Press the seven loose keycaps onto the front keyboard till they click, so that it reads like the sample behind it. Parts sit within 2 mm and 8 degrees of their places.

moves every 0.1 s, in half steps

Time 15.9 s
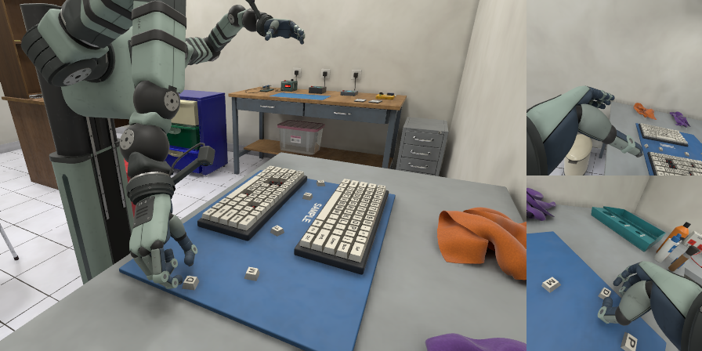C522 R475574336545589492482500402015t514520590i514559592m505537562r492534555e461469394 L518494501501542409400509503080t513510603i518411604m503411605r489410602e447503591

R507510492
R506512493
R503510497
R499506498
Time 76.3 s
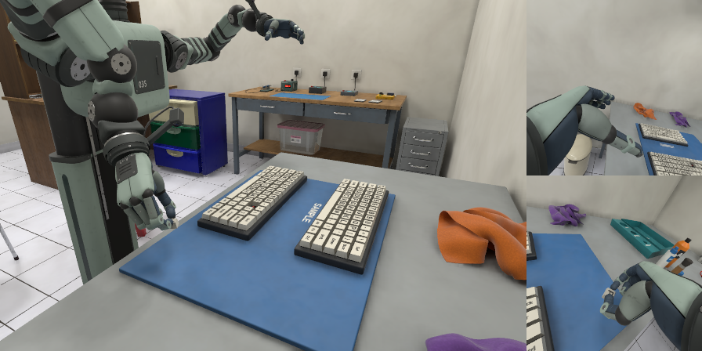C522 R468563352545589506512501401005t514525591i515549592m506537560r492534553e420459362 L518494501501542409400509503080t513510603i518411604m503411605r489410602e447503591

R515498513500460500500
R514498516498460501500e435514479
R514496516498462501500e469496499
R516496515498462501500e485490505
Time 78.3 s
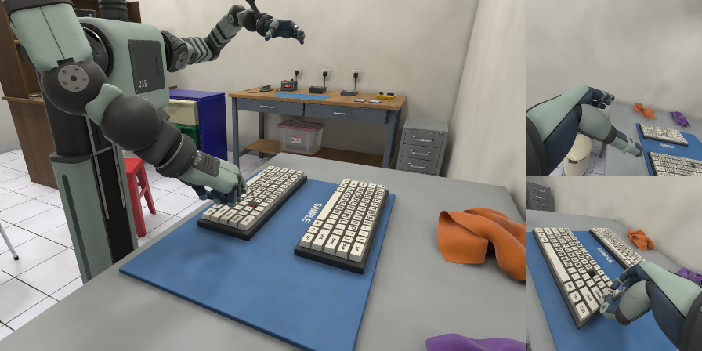C522 R485561370499589545600500502005t514525591i515549592m506537560r492534553e424462360 L518494501501542409400509503080t513510603i518411604m503411605r489410602e447503591

R515500518500462500500e522522495
R515500518500462500500e522522495
R515500518500462500500
R515502518500462500500
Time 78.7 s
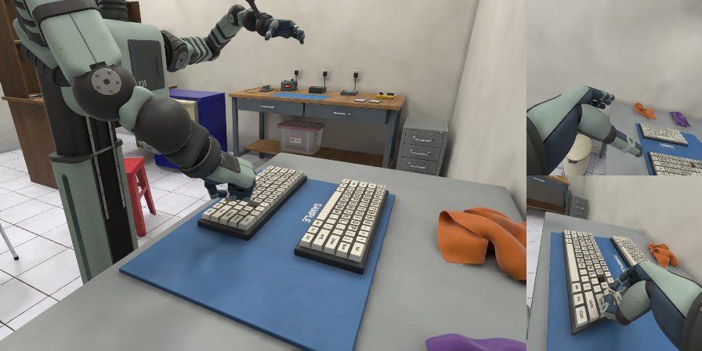C522 R488562374486589543595500531005t514525591i515549592m506537560r492534553e430467360 L518494501502542409400509503080t513510603i518411604m503411605r489410602e447503591

R515502519500464500500
R515500519500464500500
R515500518500462500500
R515502518500462500500
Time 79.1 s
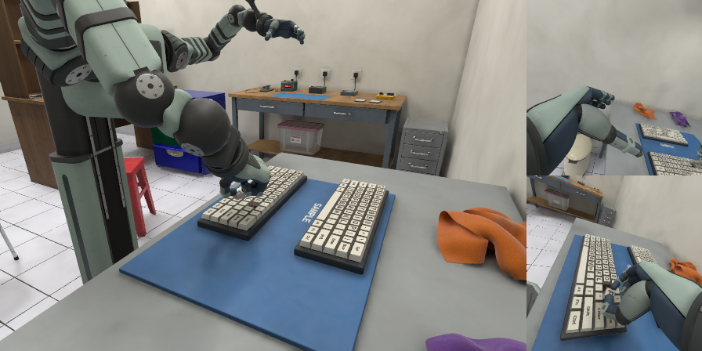C522 R492562378474589538583500556005t514525591i515549592m506537560r492534553e437472361 L518494501501542409400509503080t513510603i518411604m503411605r489410602e447503591

R515502519500462500500
R514502520500462500500
R513502518500462500500
R513502518501462497500
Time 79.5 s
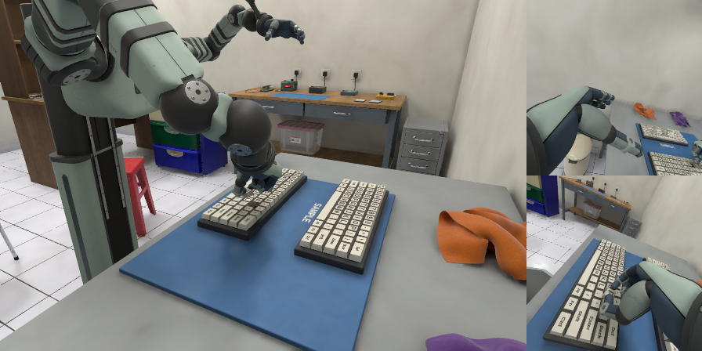C522 R495563381464589528563500578005t514525591i515549592m506537560r492534553e445478363 L518494501501542409400509503080t513510603i518411604m503411605r489410602e447503591

R513504518500464500500
R509514516500472500500
R505522511500480500500
R502520505500490500500
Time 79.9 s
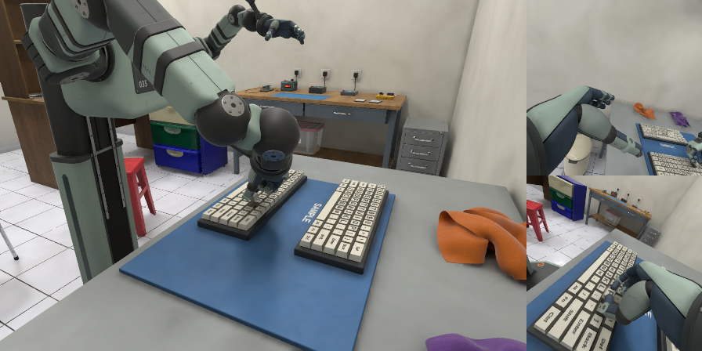C522 R497567384460589521546500589005t514525591i515549592m506537560r492534553e451485366 L518494501501542409400509503080t513510603i518411604m503411605r489410602e447503591

R501514502500496500500
R498508501
hold
hold
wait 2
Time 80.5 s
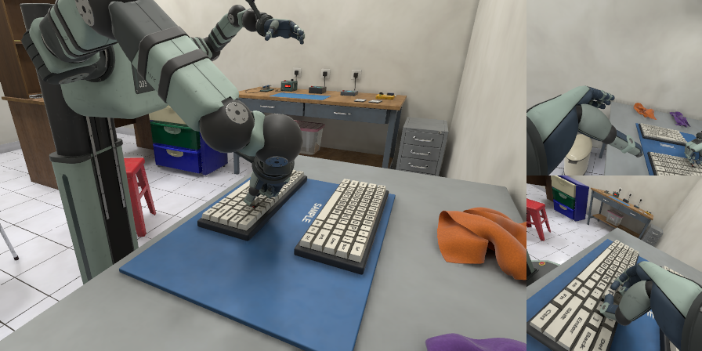C522 R497568384459589521546500589005t514525591i515549592m506537560r492534553e452487366 L518494501501542409400509503080t513510603i518411604m503411605r489410602e447503591

R497502499
R497504499499502498500
R498506501
R498508501
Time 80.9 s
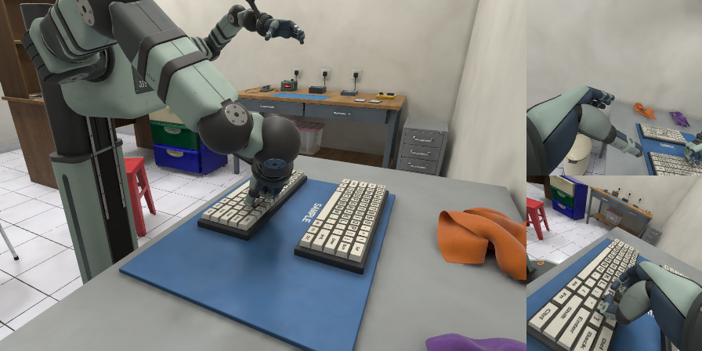C522 R497569384460589521546500589005t514525591i515549592m506537560r492534553e452487366 L518494501501542409400509503080t513510603i518411604m503411605r489410602e447503591

R497508499
R497504499
R498502501
hold
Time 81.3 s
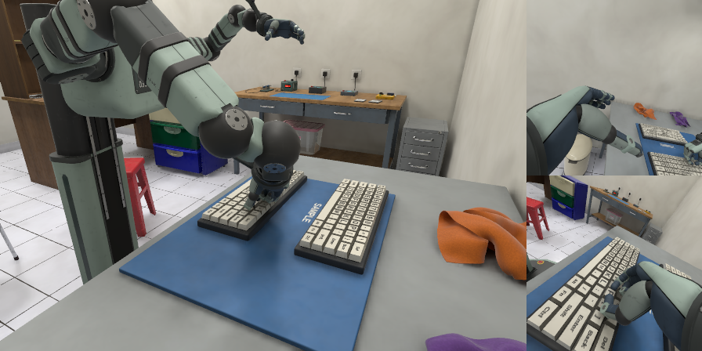C522 R497571384460589521547500589005t514525591i515549592m506537560r492534553e453489366 L518494501501542409400509503080t513510603i518411604m503411605r489410602e447503591

Rt500501500i500499500
Rt500499500i500501500
hold
Rt500498500i500502500
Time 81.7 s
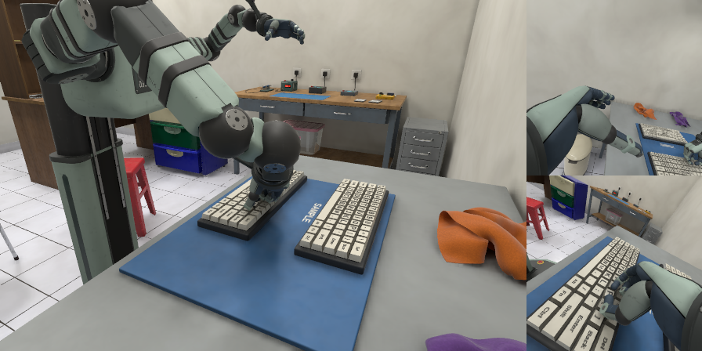C522 R497571384460589521547500589006t514524591i515549592m506537560r492534553e453489366 L518494501501542409400509503080t513510603i518411604m503411605r489410602e447503591

Rt500496500i499506500m500500501r500500501
Rt500494500i499509500
Rm500500502r500500502
Rt500498500
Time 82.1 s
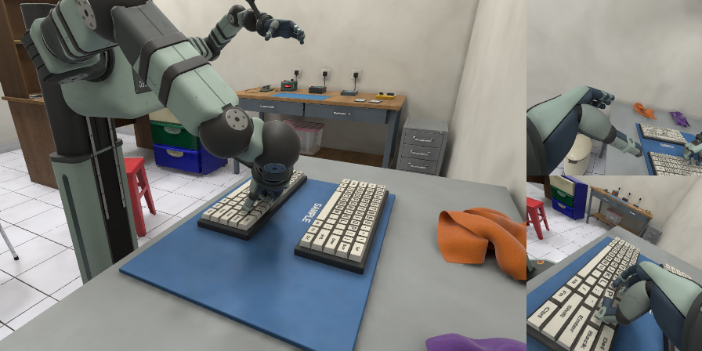C522 R497571384460589521547500589016t514519591i514558592m506537562r492534555e453489366 L518494501501542409400509503080t513510603i518411604m503411605r489410602e447503591

Rt500501500
hold
Rm499500500
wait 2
R496490500
R496480502
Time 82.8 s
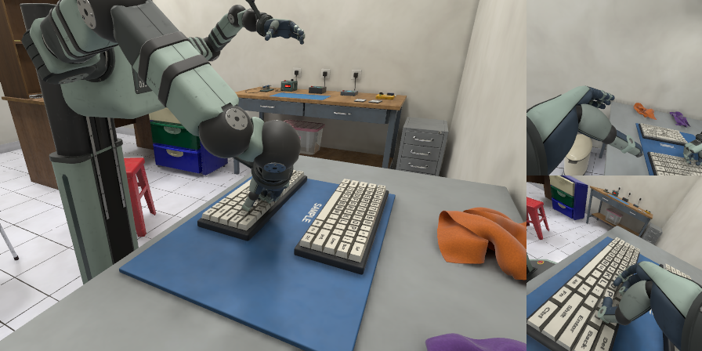C522 R497570384460589521547500589015t514520591i514559592m505537562r492534555e453488366 L518494501501542409400509503080t513510603i518411604m503411605r489410602e447503591

R497462503499504498500
R498452510498510496500
R499460518496518491500
R501478526492524486500
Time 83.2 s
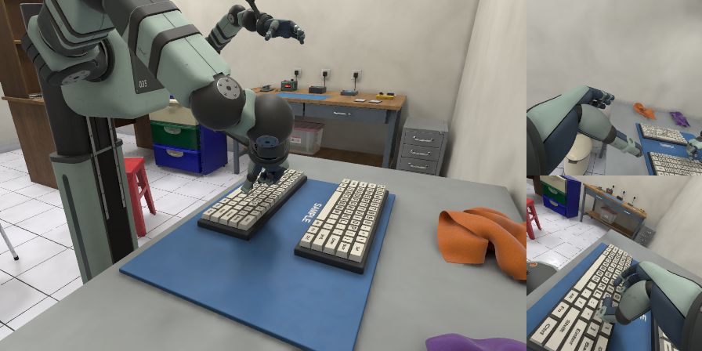C522 R498562386465591522553500585015t514520591i514559592m505537562r492534555e450478368 L518494501501542409400509503080t513510603i518411604m503411605r489410602e447503591

R500488529489528485500
R498492529489530485500
R500492529487530486500
R500494529487530486500
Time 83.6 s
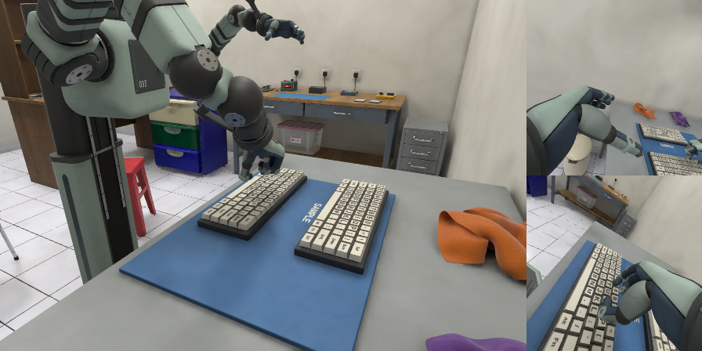C522 R498560393480596520571500571015t514520591i514559592m505537562r492534555e447464375 L518494501501542409400509503080t513510603i518411604m503411605r489410602e447503591

R500498529488528488500
R500500529486528489500
R500500529484530490500
R501502530484530490500
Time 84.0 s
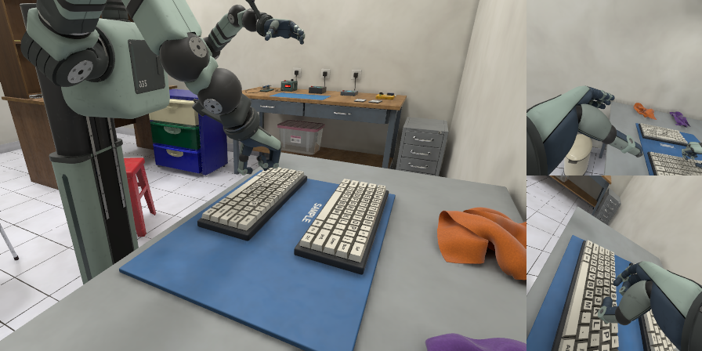C522 R499560399492599513584500554015t514520591i514559592m505537562r492534555e446456383 L518494501501542409400509503080t513510603i518411604m503411605r489410602e447503591

R502504532485530491500
R500506529485528491500
R499512522488522492500
R499514516491516495500
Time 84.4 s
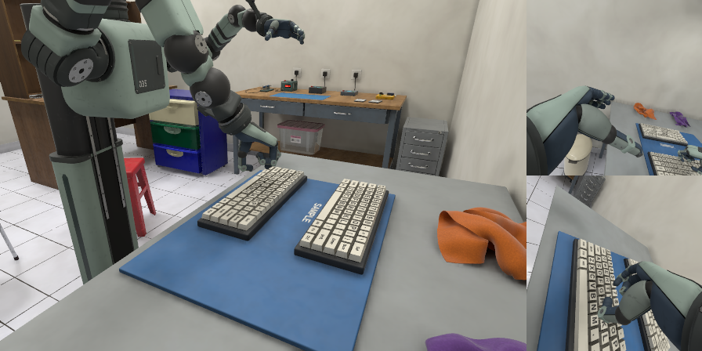C522 R500562405499600503594500535015t514520591i514559592m505537562r492534555e448452393 L518494501501542409400509503080t513510603i518411604m503411605r489410602e447503591

R499510507495508498500
R499506503497504499500
hold
hold
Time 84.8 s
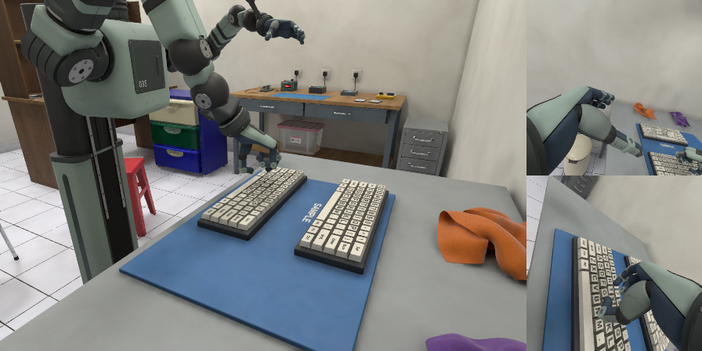C522 R500564406500600500595500531015t514520591i514559592m505537562r492534555e449452396 L518494501501542409400509503080t513510603i518411604m503411605r489410602e447503591

hold
hold
R497500499
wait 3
Rt503501501i500503501m500500501
Rt521512502i499514506m500499513r500499506
Rt537528496i501536505m498524538r499507528
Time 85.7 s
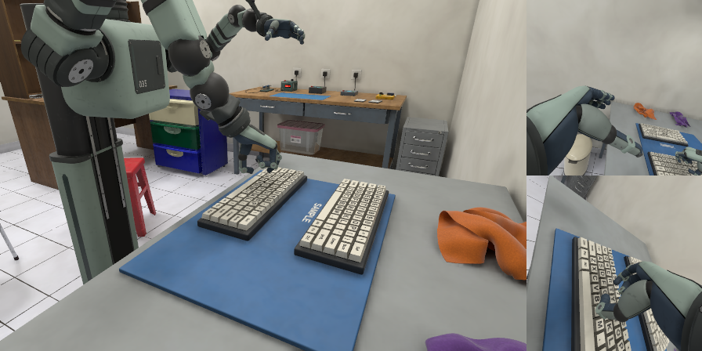C522 R500564406500600500595500531013t525525593i514566596m505535569r492533559e449452396 L518494501501542409400509503080t513510603i518411604m503411605r489410602e447503591

Rt539544484i506552493m498568537r496541545
Rt522551473i506544487m499587514r494579528
Rt500545471i507525487m501569491r495582500
Rt490528481i504509492
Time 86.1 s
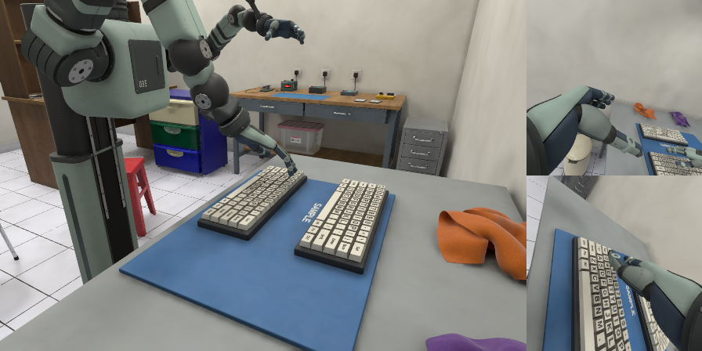C522 R500564406500600500595500531026t557579566i520616586m504620594r486610592e449452396 L518494501501542409400509503080t513510603i518411604m503411605r489410602e447503591

Rt492512492i503502498m500508494
Rt495500502i502495505m500480511r500497502
Rt494491511i503489510m500433510r502456518
Rt487485515i502479515m501412477r505419499
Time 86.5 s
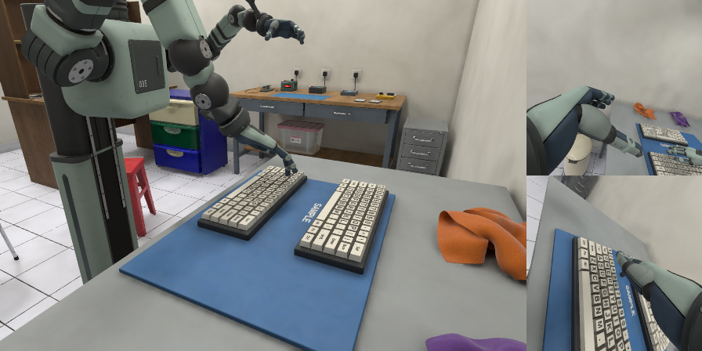C522 R500564406500600500595500531002t547581569i523610592m504582606r486596598e449452396 L518494501501542409400509503080t513510603i518411604m503411605r489410602e447503591

Rt480483513i502483511m501432454r506421465
Ri501489506m501471455r505452451
Rt489495502i500493503
Rt496497501m500500494
